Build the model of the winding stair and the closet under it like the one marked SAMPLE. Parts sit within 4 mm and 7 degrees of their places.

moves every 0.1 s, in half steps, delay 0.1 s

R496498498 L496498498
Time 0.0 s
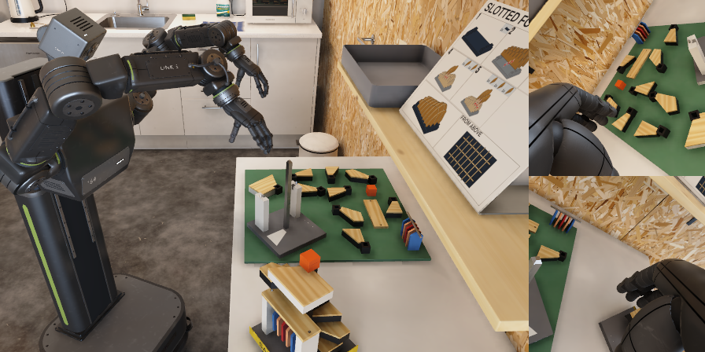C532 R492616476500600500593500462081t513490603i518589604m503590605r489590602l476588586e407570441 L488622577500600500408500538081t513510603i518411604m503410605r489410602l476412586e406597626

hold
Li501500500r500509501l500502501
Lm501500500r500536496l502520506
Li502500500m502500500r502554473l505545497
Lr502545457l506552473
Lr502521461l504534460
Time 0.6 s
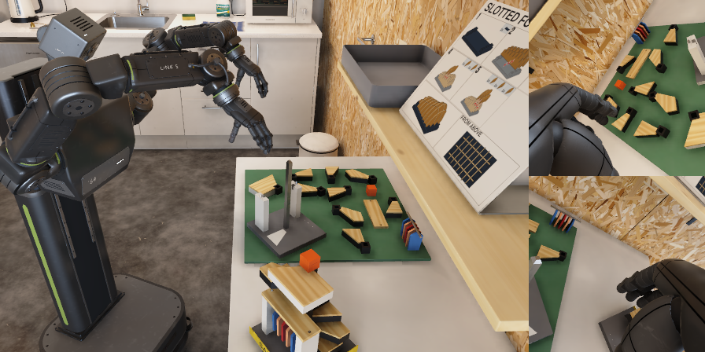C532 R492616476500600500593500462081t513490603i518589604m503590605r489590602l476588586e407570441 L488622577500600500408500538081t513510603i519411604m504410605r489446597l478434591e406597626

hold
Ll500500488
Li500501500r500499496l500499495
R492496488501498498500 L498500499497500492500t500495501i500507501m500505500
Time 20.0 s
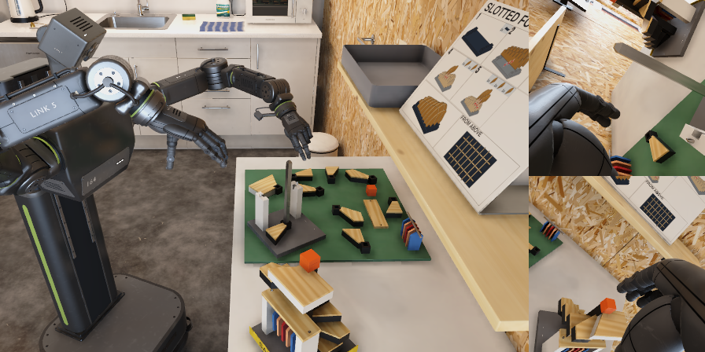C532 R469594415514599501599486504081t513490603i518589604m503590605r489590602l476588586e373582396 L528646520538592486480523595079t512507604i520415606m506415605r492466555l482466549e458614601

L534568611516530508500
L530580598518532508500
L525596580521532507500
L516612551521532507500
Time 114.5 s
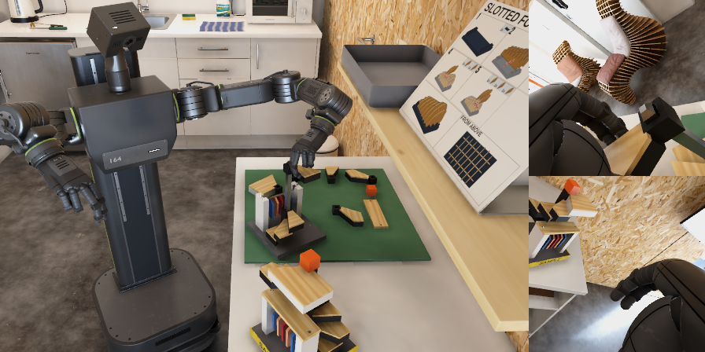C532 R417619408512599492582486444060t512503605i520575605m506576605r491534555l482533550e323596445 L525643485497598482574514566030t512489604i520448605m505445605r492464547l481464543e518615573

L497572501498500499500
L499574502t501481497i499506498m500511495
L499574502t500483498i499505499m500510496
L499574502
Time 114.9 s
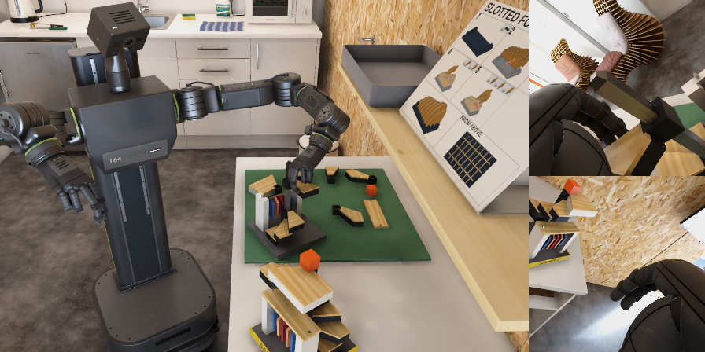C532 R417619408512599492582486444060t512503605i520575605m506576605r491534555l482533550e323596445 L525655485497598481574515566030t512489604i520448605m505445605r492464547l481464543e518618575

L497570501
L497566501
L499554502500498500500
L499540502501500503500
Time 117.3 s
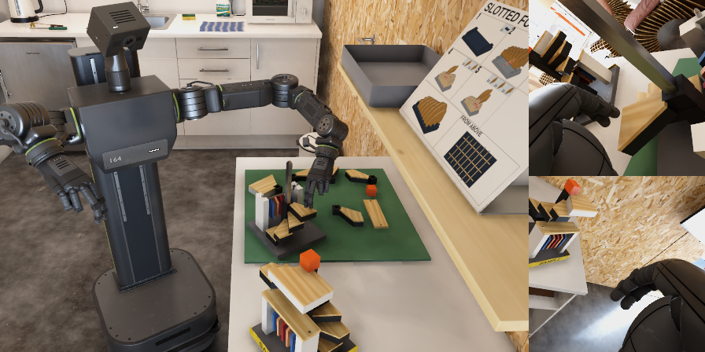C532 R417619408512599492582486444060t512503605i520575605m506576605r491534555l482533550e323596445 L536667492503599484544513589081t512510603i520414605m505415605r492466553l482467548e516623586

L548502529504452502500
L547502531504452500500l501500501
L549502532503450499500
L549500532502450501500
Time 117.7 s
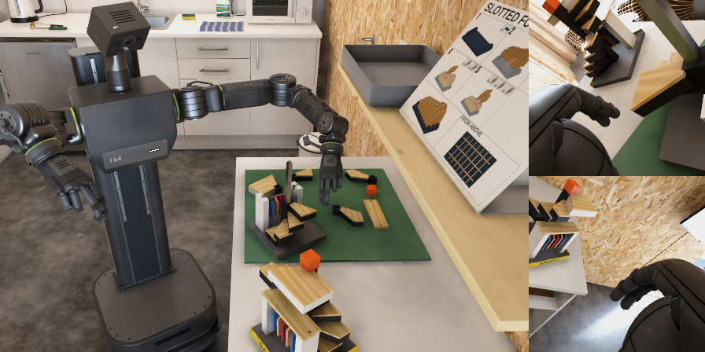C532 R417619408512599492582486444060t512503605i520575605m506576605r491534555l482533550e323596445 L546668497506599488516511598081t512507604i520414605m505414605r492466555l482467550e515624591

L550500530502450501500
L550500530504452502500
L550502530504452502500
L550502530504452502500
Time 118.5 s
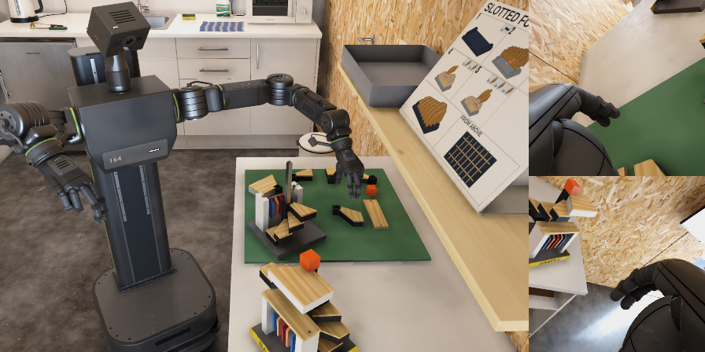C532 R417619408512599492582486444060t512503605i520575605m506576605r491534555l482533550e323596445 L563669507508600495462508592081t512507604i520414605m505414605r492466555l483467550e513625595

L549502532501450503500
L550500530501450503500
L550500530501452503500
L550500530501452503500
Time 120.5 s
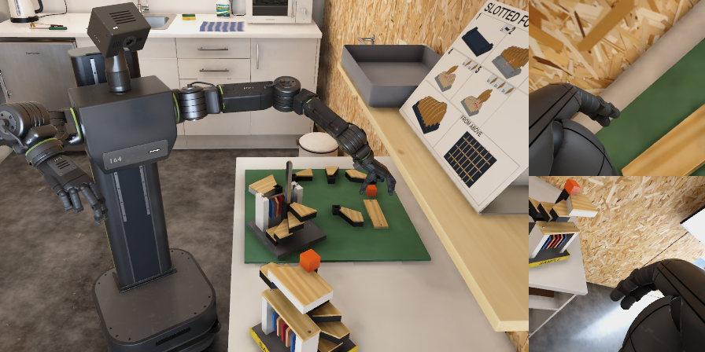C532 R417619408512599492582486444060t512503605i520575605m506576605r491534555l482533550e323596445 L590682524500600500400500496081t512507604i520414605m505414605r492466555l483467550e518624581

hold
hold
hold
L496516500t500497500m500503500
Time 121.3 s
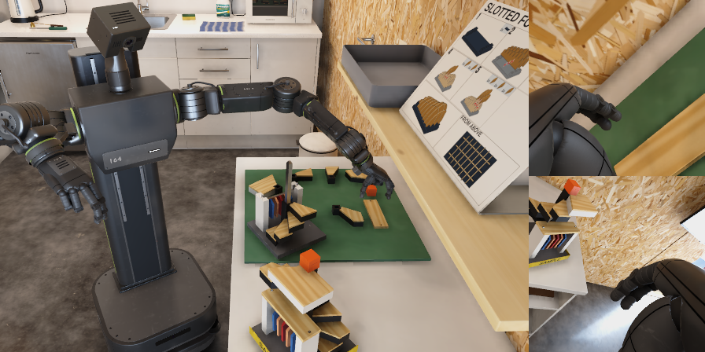C532 R417619408512599492582486444060t512503605i520575605m506576605r491534555l482533550e323596445 L589687524500600500400500496066t513500605i520421606m505422605r492466555l483467550e518625580

L497548501t500499500i500499500m500501500
L496530503t500493500i500501500m500504500l500500499
Lt500499500i500503500m500502500
Lt500494500i500504500m500503500
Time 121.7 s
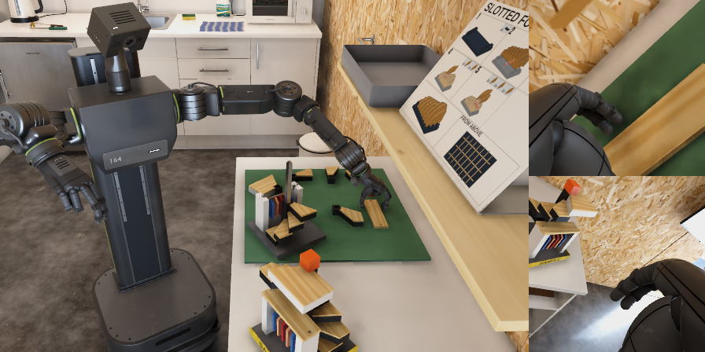C532 R417619408512599492582486444060t512503605i520575605m506576605r491534555l482533550e323596445 L589696524500600500400500496058t513495605i520423605m505426605r492466555l483467550e518627578

L499502502t501489499i500506500m500506499r500500497l500500498
Lt500491500i500504500m500505500
Lt500495500m500502500l500500498
Lt500500501r500500498l500500498
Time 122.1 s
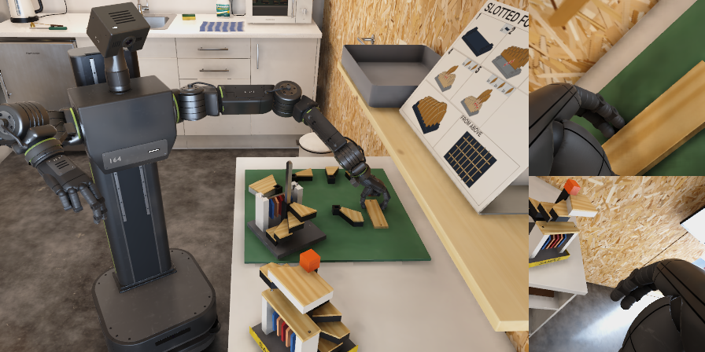C532 R417619408512599492582486444060t512503605i520575605m506576605r491534555l482533550e323596445 L589696524500600500400500496046t513489604i520429605m505431604r492466553l482467548e518627577

Lt500491499i500505500m500505500
L499500502t501482497i499509500m500510499r500499498l500500498
Lt502476495i499512499m500512498r500499498
Lt502478494i499511498m500512497r500500498l500499498
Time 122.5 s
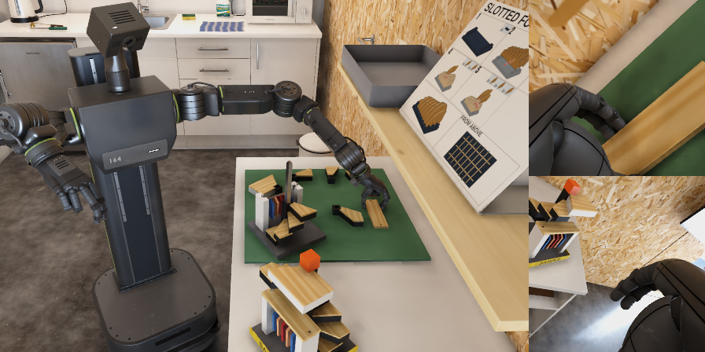C532 R417619408512599492582486444060t512503605i520575605m506576605r491534555l482533550e323596445 L589696524500600500400500496041t513486604i520433605m505433605r492466551l482467546e518627577

Lt502477494i499513498m500514497r500500498
L497500501l500499498
Lt501477494r500499498
Lm499513497l500499499
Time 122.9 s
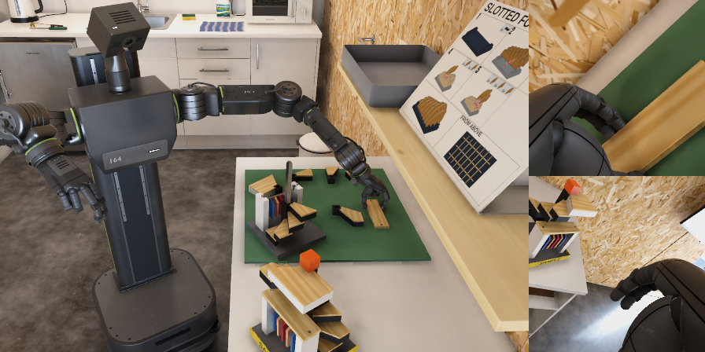C532 R417619408512599492582486444060t512503605i520575605m506576605r491534555l482533550e323596445 L589696524500600500400500496039t513485604i520434605m506434605r492466549l482466544e518627578

hold
hold
Lr499499499
hold
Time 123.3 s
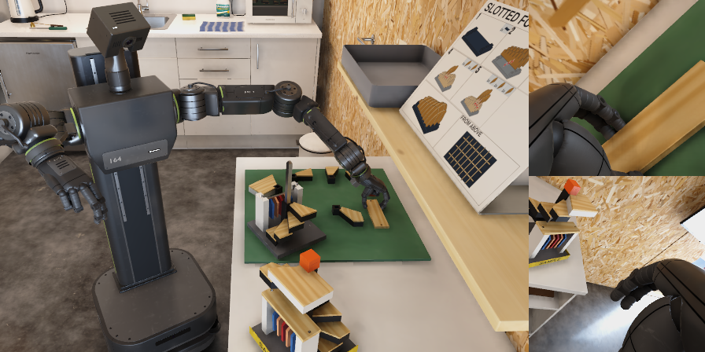C532 R417619408512599492582486444060t512503605i520575605m506576605r491534555l482533550e323596445 L589696524500600500400500496039t513485604i520434605m505434605r492465547l482465543e518627578

hold
hold
hold
L497482501
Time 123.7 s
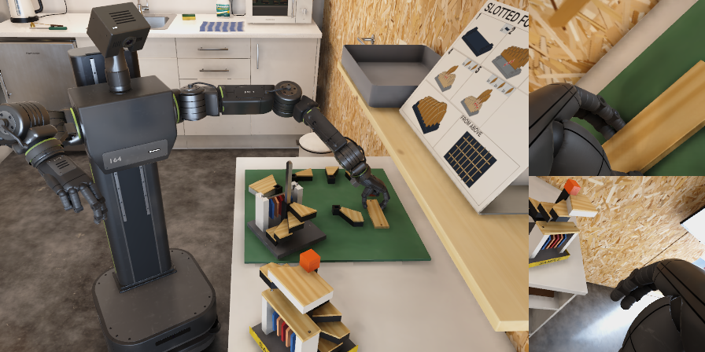C532 R417619408512599492582486444060t512503605i520575605m506576605r491534555l482533550e323596445 L589696524500600500400500496039t513485604i520434605m505434605r491464547l482465543e518627578

L497464501
L497432501500508500500e497480516
L492412498500516500500
L467406485500528500500
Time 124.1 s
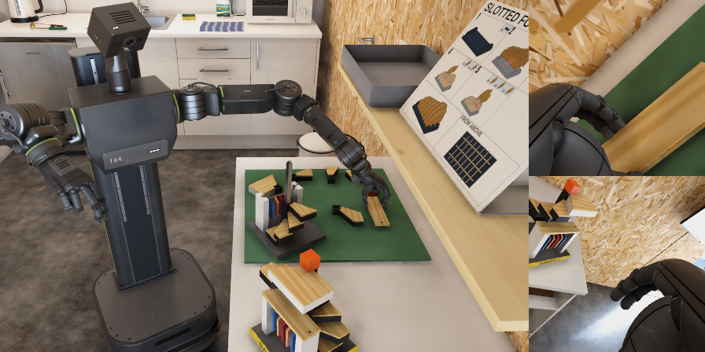C532 R418619408511599492582486444060t512503605i520575605m506576605r491534555l482533550e323596445 L589692524500600500400500497039t513485604i520434605m505434605r491464547l482465543e518626579

L438416471500534500500
L413428460500540500500
L398438453500542500500
L393442450500542500500
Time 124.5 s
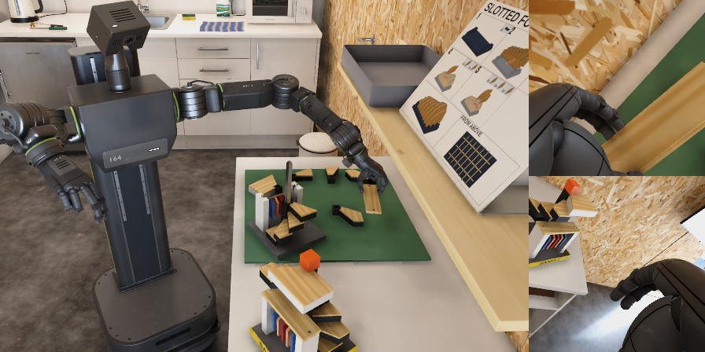C532 R417619408511599492582486444060t512503605i520575605m506576605r491534555l482533550e323596445 L582678520500600500401500514039t513485604i520434605m505434605r491464547l482465543e516623586

L389444449499542502500
L389444449499544502500
L389446449499544502500
L391446449499542502500
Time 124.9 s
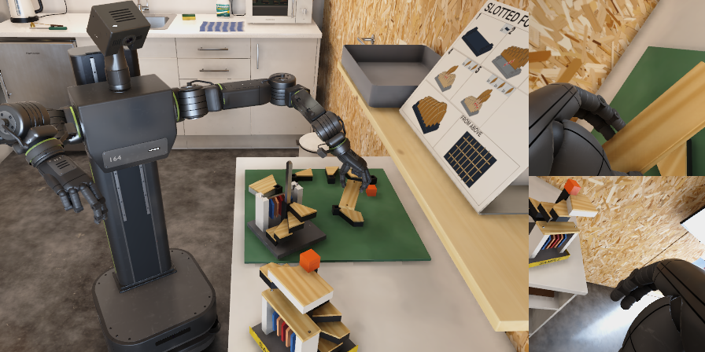C532 R417619408512599492582486444060t512503605i520575605m506576605r491534555l482533550e323596445 L565669511501600500407501536039t513485604i520434605m505434605r491464547l482465543e515623591

L397450452499540502500
L413458460499534502500
L435468470499526502500
L459480483
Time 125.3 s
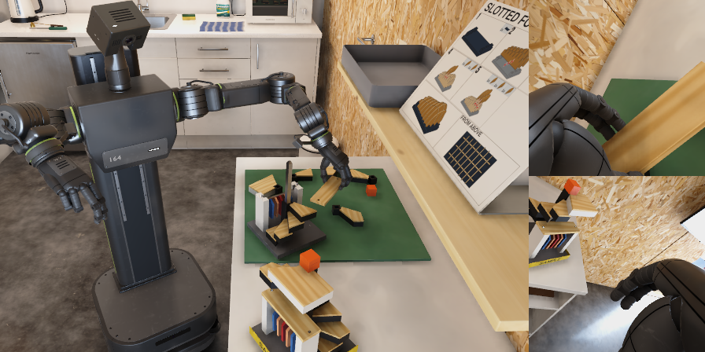C532 R417619408512599492582486444060t512503605i520575605m506576605r491534555l482533550e323596445 L549661503501600500417501556039t513485604i520434605m505434605r491464547l482465543e514623591

hold
hold
L496498500
hold
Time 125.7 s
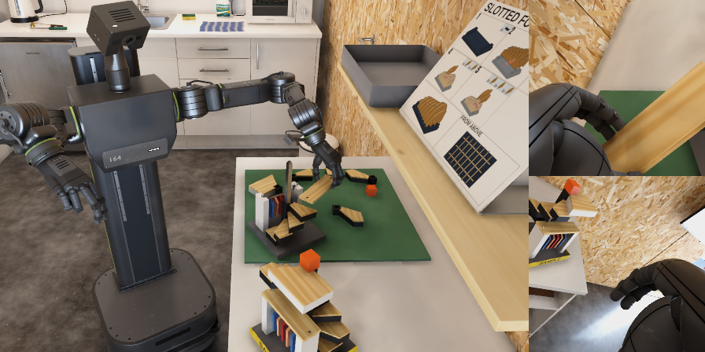C532 R417619408512599492582486444060t512503605i520575605m506576605r491534555l482533550e323596445 L544659501500600499421500561039t513485604i520434605m505434605r491464547l482465543e515622591

hold
B500500501
B502498507
B504495517
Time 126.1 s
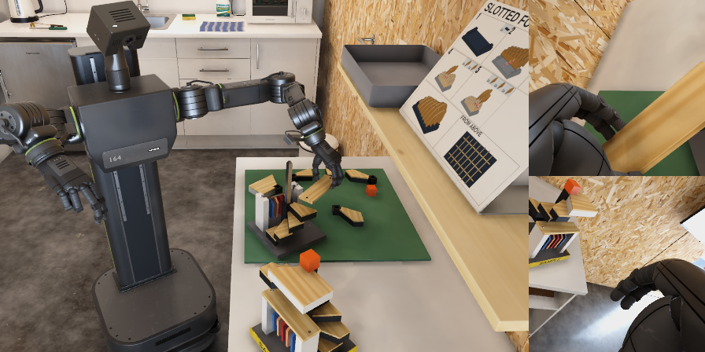C532 R417619408512599492582486444060t512503605i520575605m506576605r491534555l482533550e323596445 L544659501500600499421500561039t513485604i520434605m505434605r491464547l482465543e515622591

B507492528
B510490536
B513488545
B514486553
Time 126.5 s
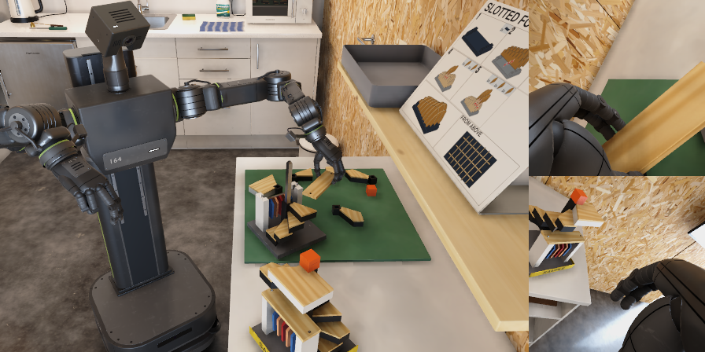C532 R426618407512599493586486450060t512503605i520575605m506576605r491534555l482533550e329596437 L546659508500600499417500556039t513485604i520434605m505434605r491464547l482465543e511622596

B516483560
B518481566
B520480572
B521480578
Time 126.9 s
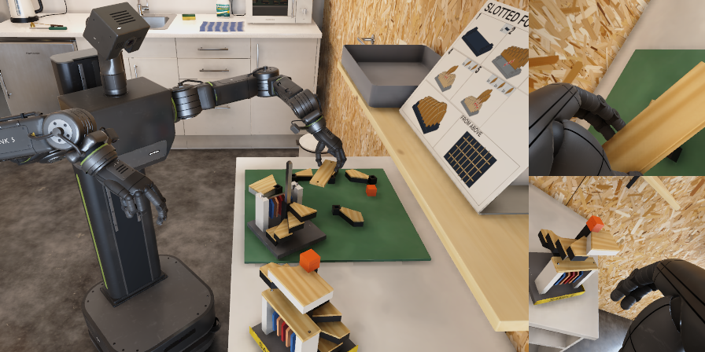C532 R448618407513599495593486465060t512503605i520575605m506576605r491534555l482533550e347596420 L549659526500600499409500541039t513485604i520434605m505434605r491464547l482465543e500622606

B523479581
B523477584
B524477585
B524477586
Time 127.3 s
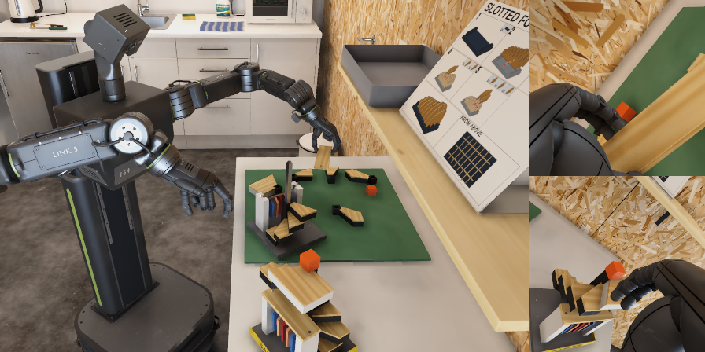C532 R478619411514599498598486487060t512503605i520575605m506576605r491534555l482533550e376596401 L549659551500600499402500519039t513485604i520434605m505434605r491464547l482465543e482622618

B524477586
B523477585
B522478582
B522479577
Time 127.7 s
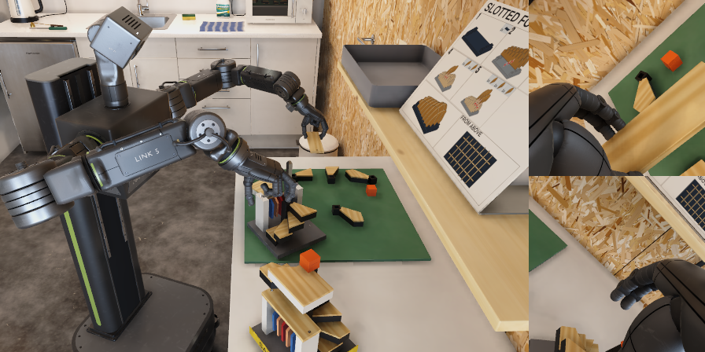C532 R507619424514599502598486512060t512503605i520575605m506576605r491534555l482533550e411596389 L542659577500600499400500494039t513485604i520434605m505434605r491464547l482465543e460622625

B520481573
B519482567
B516483561
B515485554
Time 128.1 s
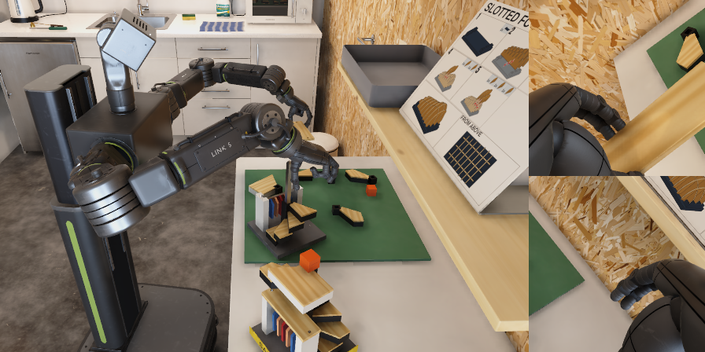C532 R529619440513599504594486532060t512503605i520575605m506576605r491534555l482533550e443596386 L531659597500600499404500474039t513485604i520434605m505434605r491464547l482465543e441622628

Lt500477494m500514496 B512488546
B510490537
B507492528
B505494519
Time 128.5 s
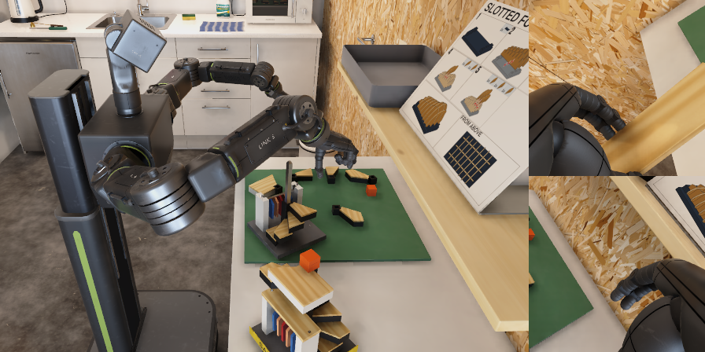C532 R541619453513599506588486545060t512503605i520575605m506576605r491534555l482533550e463596388 L521659609500600499408500461038t512485604i520434605m506434605r491464547l482465543e428622627

L498498499 B502497510
hold
hold
hold
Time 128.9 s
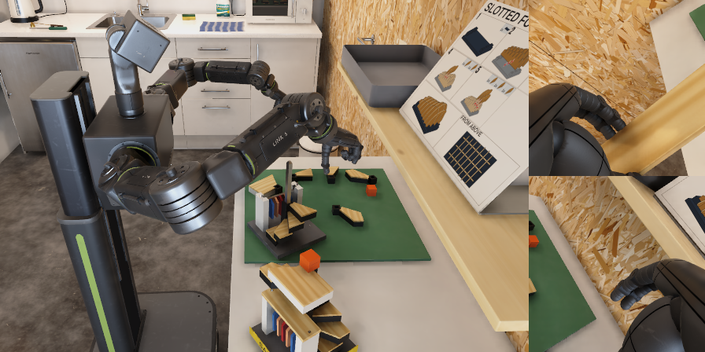C532 R544619457512599507587486548060t512503605i520575605m506576605r491534555l482533550e468596389 L518659612500600500410500457038t512485604i520434605m506434605r491464547l482465543e425622626

hold
Lt503477494
hold
hold
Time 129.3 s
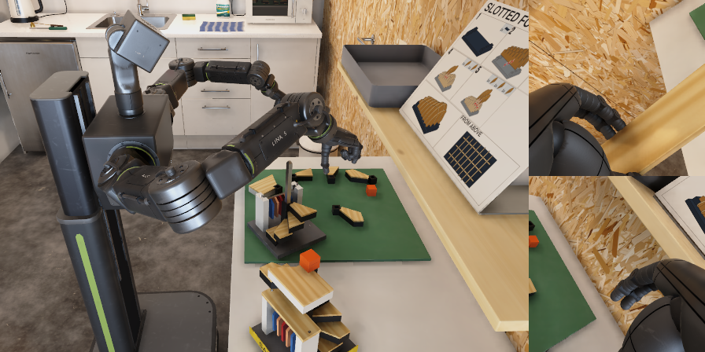C532 R544619457512599507587486548060t512503605i520575605m506576605r491534555l482533550e468596389 L519659612500600499410500457038t512485604i520434605m506434605r491464547l482465543e425622626

hold
hold
L498498481500508500500
L497498459500516500500
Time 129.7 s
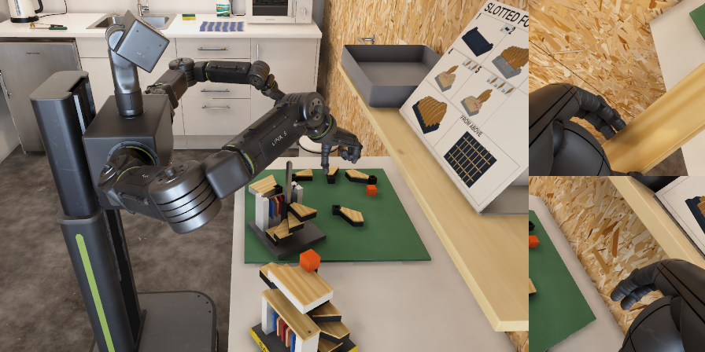C532 R544619457512599507587486548060t512503605i520575605m506576605r491534555l482533550e468596389 L518659612500600499410500457038t513485604i520434605m506434605r491464547l482465543e425622626

L497496426500528500500
L497496402500538500500
L496496386500544500500
L497496379498548499500
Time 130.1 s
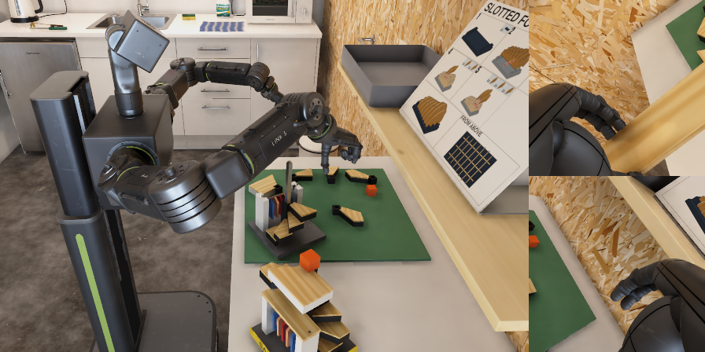C532 R544619457512599507587486548060t512503605i520575605m506576605r491534555l482533550e468596389 L519659605500600500406500466038t513485604i520434605m506434605r491464547l482465543e426622626

L495496378498548499500
L495496378498550499500
L495496378500550500500e548482487
L496496377500550500500
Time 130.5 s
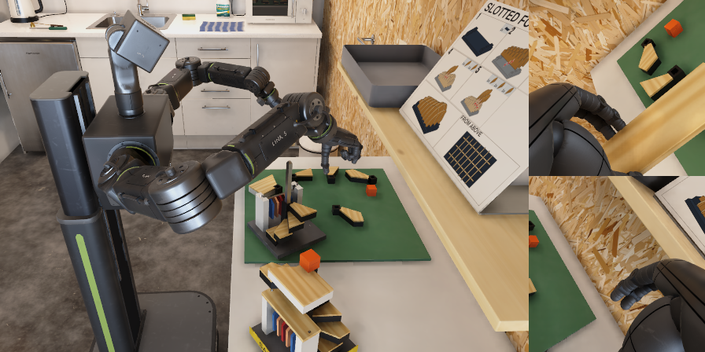C532 R544619457512599507587486548060t512503605i520575605m506576605r491534555l482533550e468596389 L519658583500600500400500495038t513485604i520434605m506434605r491464547l482465543e432620625

L496496377498548499500
L496496377498548499500
L496496377498548499500
L496496377498550499500
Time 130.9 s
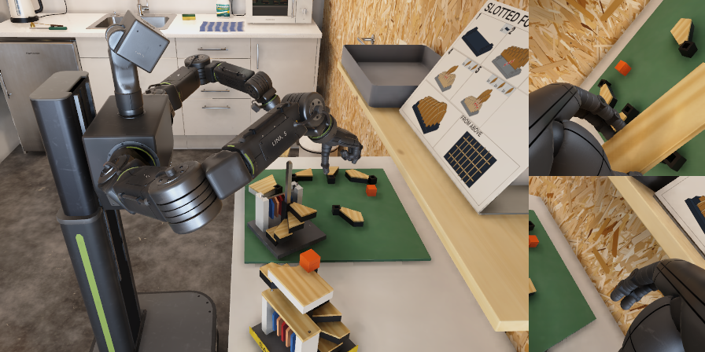C532 R544619457512599507587486548060t512503605i520575605m506576605r491534555l482533550e468596389 L519658564501600500403501522038t513485604i520434605m506434605r491464547l482465543e441618622

L496496377498550499500e573480461
L495496378498550499500
L495496378498548499500
L497496379498548499500
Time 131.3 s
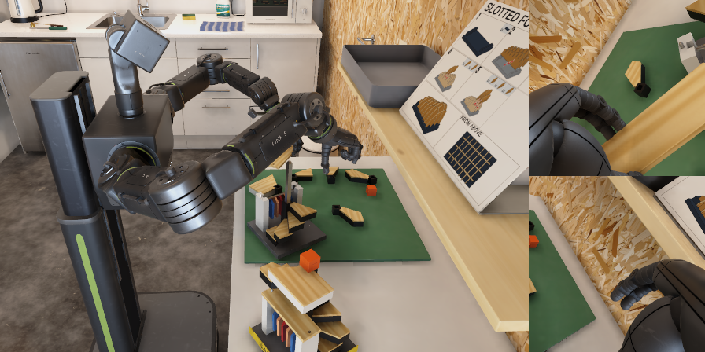C532 R544619457512599507587486548060t512503605i520575605m506576605r491534555l482533550e468596389 L519658544500600499413501548038t513485604i520434605m506434605r491464547l482465543e453615616

L497496377497548501500
L497496377498548499500
L495496378500548500500e574490426
L494498385498546499500
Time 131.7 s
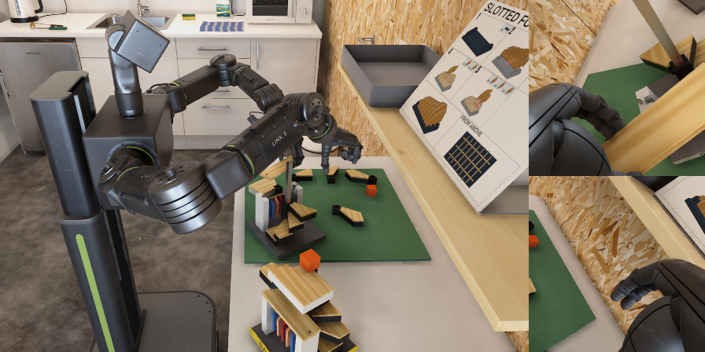C532 R544619457512599507587486548060t512503605i520575605m506576605r491534555l482533550e468596389 L519657524500600499429501570038t513485604i520434605m506434605r491464547l482465543e466613607

L496508408498538499500
L498518437498526499500
L497518468
hold
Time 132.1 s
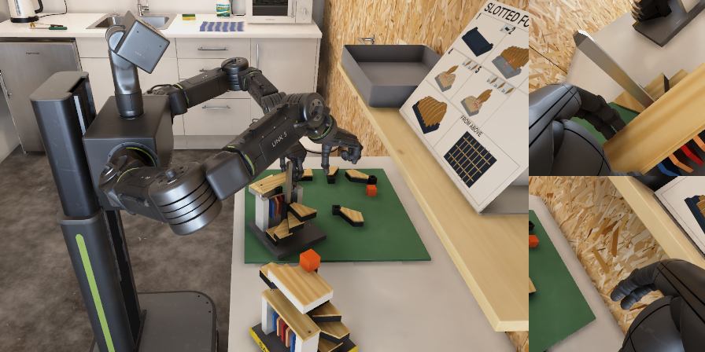C532 R544619456512599507587486548060t512503605i520575605m506576605r491534555l482533550e468596389 L519658507500600499446501584038t513485604i520434605m506434605r491464547l482465543e476613596

hold
hold
hold
hold
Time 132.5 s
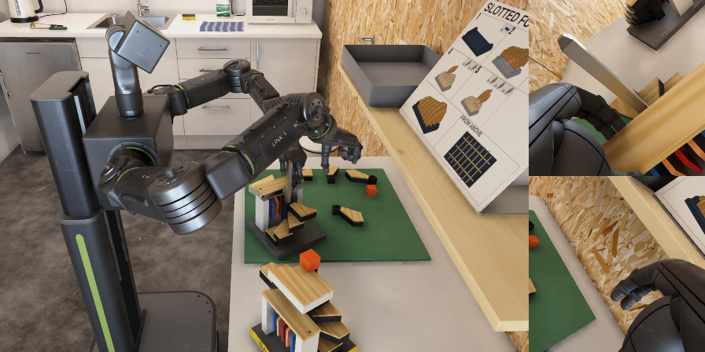C532 R544619457512599507587486548060t512503605i520575605m506576605r491534555l482533550e468596389 L519660506500600499448501586038t513485604i520434605m506434605r491464547l482465543e477614595

hold
L498500504
hold
hold
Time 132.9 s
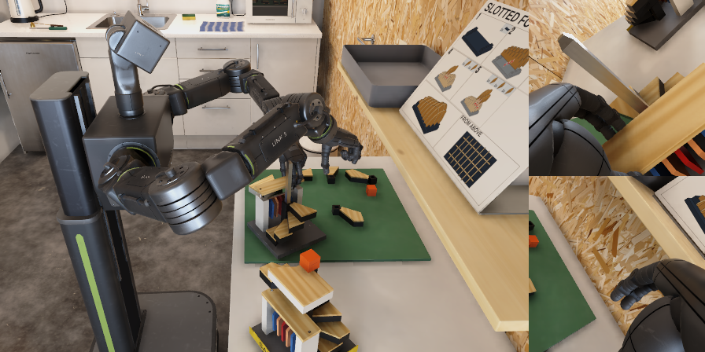C532 R544619457512599507587486548060t512503605i520575605m506576605r491534555l482533550e468596389 L519660506500600498448501586038t513485604i520434605m506434605r491464547l482465543e477614595

hold
hold
hold
L498502499499500502500
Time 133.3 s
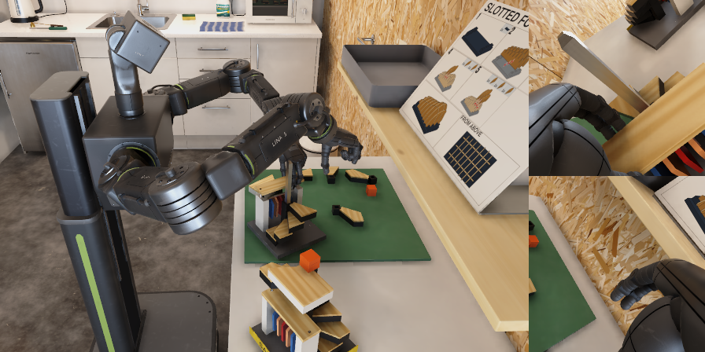C532 R544619457512599507587486548060t512503605i520575605m506576605r491534555l482533550e468596389 L519660506500600498448501586038t513485604i520434605m506434605r491464547l482465543e477614595

L498508499
L499512497496500503500
L499514497
hold
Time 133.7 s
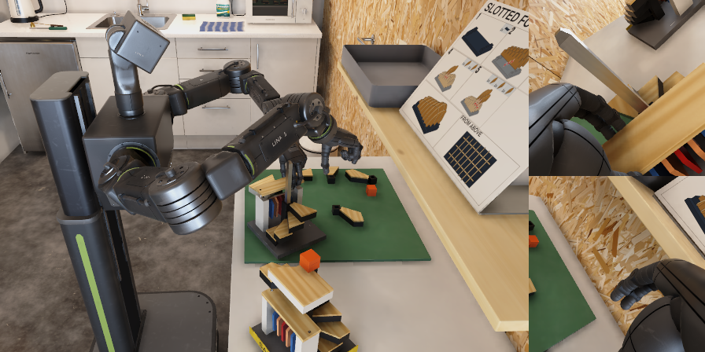C532 R544619457512599507587486548060t512503605i520575605m506576605r491534555l482533550e468596389 L519661506499600498448501586038t513485604i520434605m506434605r491464547l482465543e477615595

hold
Lt503477494i500511498m499514496
hold
hold
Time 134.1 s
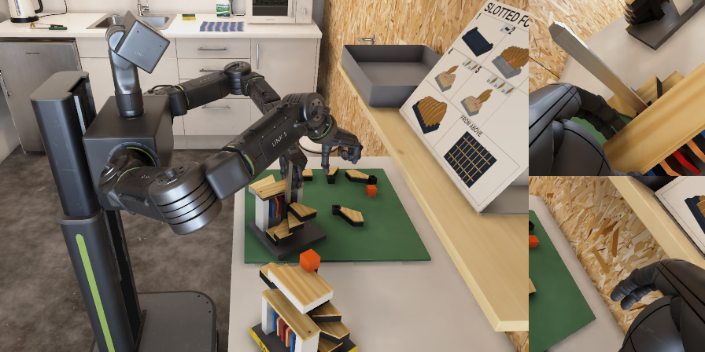C532 R544619457512599507587486548060t512503605i520575605m506576605r491534555l482533550e468596389 L519662505498600497448502585038t513485604i520434605m506434605r491464547l482465543e477616595

hold
hold
hold
L497502501
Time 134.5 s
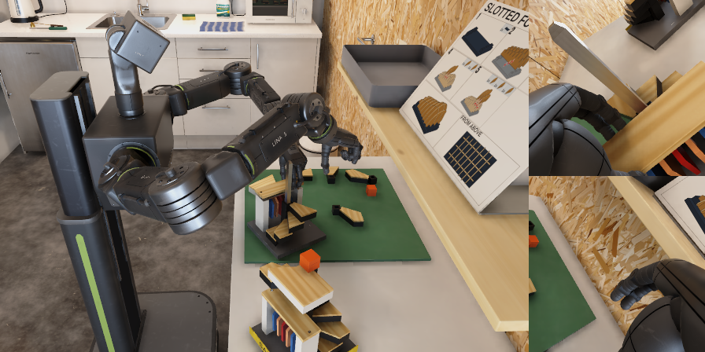C532 R544619457512599507587486548060t512503605i520575605m506576605r491534555l482533550e468596389 L519662505498600497448502585038t514485604i521434605m505435605r491464547l482465543e477616595

L497504501
L497506501
L497508501
L497508501t500476494m499513496
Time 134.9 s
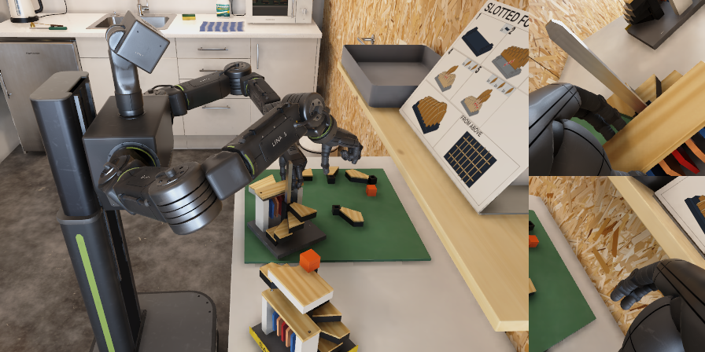C532 R544619457512599507587486548060t512503605i520575605m506576605r491534555l482533550e468596389 L519663505498600497448502585038t514485604i521434605m505435605r491464547l482465543e477616595

L497510501
hold
hold
hold
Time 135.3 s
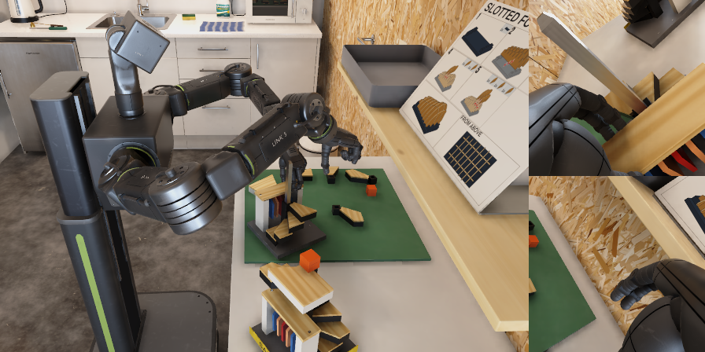C532 R544619457512599507587486548060t512503605i520575605m506576605r491534555l482533550e468596389 L519665505498600497448502586038t513485604i521434605m505434605r491464547l482465543e478617595

hold
hold
hold
hold
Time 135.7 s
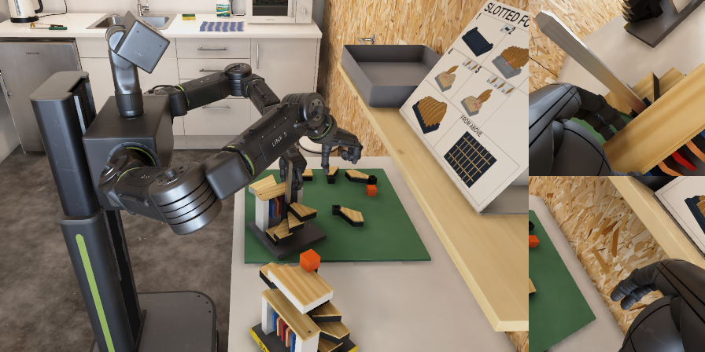C532 R544619457512599507587486548060t512503605i520575605m506576605r491534555l482533550e468596389 L519665505498600497448502585038t513485604i521434605m505434605r491464547l482465543e478617595

R503512512500498500500t500499500i500502500m500501500 L499500502t501478495i499510498m500512496
R510528527499496502500t500493500i500507500m500506500 Lt501490499i499505500m500505499
R519554549498492504500 L499502502t500501500i500499500m500500501
R527572565496490505500t500495500 L497498501m500499500
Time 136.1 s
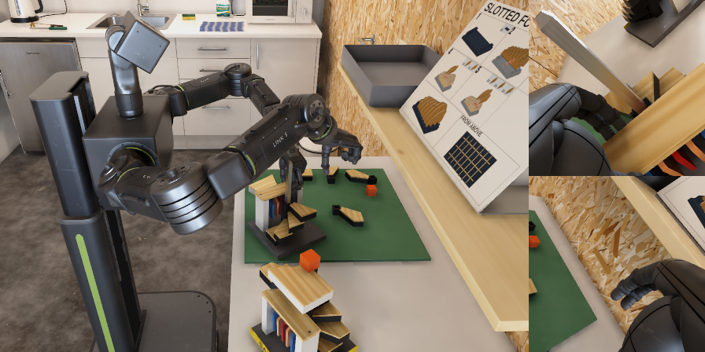C532 R544620458512599507586486549064t512501605i520578605m506577605r491534555l482533550e469596390 L519665505498600497448502585039t513486604i520434605m505434605r491464547l482465543e478617595

R532588579496486505500e559510549 L496482503t500501500i500498500m500498500
R536594585496486505500e563514558 L498464508498498499500t500502500i500498500m500498500
R536596585498486504500e565520563 L502460538499488497500t500504500i500496500m500496500
R535598587498486504500e565526568 L505468575497476496500t500510500i500491500m500491500r500501503l501502502
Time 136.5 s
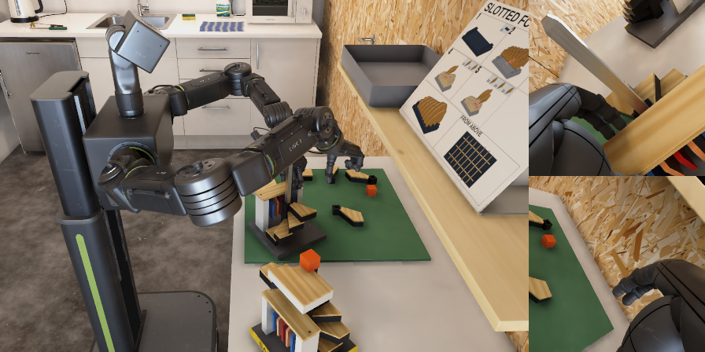C532 R549633469509599505583490555073t512496605i520582605m506582605r491534555l482533550e478598397 L519663506498600497448502585044t513488605i520432605m505432605r491464547l482465543e477616596

R536598588498486504500 L509484608497466496500i500493500m500493500l500501502
R536598588496484505500 L512494627495462496500t500506500i500496500m500496500r500502506l500502504
R536598588496484505500 L513500634495460496500t500502500e415510579
R537598586496486505500 L513502634497460496500r500500503l500500502e413510572
